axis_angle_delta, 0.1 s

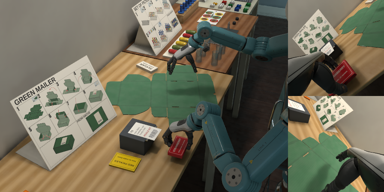R 579 -308 975, -9 -3 -100, 95 31 -9, 96, tips 15 -12 123, 21 106 124, 4 106 125. L 462 123 905, 0 0 -100, -100 2 0, 57, tips 15 -8 125, 21 -80 126, 4 -80 126. Base. Camera 155 1263 1912, 31 -77 -55, -93 -37 0

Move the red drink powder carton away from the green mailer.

right position: 0.0 0.0 0.0; thumb: 0.0 0.0 0.0; index: 0.0 -0.1 0.0
left position: -1.4 0.1 3.7; rotation: -0.01 0.25 0.97 8.4; gripper: 7.2; thumb: 0.0 0.8 0.0; index: 0.0 -1.0 0.0; middle: 0.0 -1.0 0.0
base: 0.0 0.0 0.0
